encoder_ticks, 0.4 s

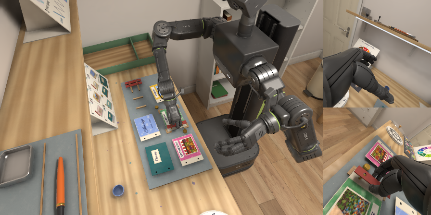R joints 100 8 -120 95 110 -23 -17, 425 129 43, -1 3 -100, 0 100 3, 16, tips 13 25 104, 20 54 105, 5 54 105, -8 35 48, -18 35 44. L joints -10 65 69 123 79 -78 81, 397 455 410, 72 -56 -41, -64 -76 -8, 81, tips 13 10 103, 18 -89 104, 3 -90 105, -11 -90 102, -24 -88 86. Torso joints 636. Base. Camera 626 745 946, -13 -63 -76, -95 29 -7
3182,2136,688,3129,3302,1783,1858,16,13,25,104,20,54,105,5,54,105,-8,35,48,-18,35,44,1930,2786,2834,3447,2941,1156,2965,81,13,10,103,18,-89,104,3,-90,105,-11,-90,102,-24,-88,86,636,0,0,2048

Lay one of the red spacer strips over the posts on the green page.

3178,2135,688,3126,3302,1783,1855,2,14,32,103,19,51,104,5,51,104,-8,35,48,-18,34,44,1930,2786,2834,3447,2941,1156,2965,81,13,10,103,18,-89,104,3,-89,105,-11,-90,102,-24,-88,86,636,0,0,2048
